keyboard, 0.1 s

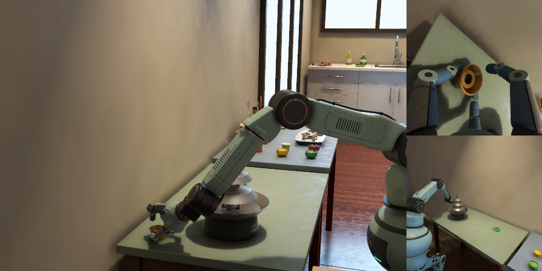R -142 618 1475, -56 58 59, 42 -41 81, 51, tips 0 -33 146, 29 17 146, -29 17 146. Base. Camera 650, 0 21 98, 100 0 0

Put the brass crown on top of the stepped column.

> x3 thumb 0 -4 1 index -1 -1 1 middle -3 2 1
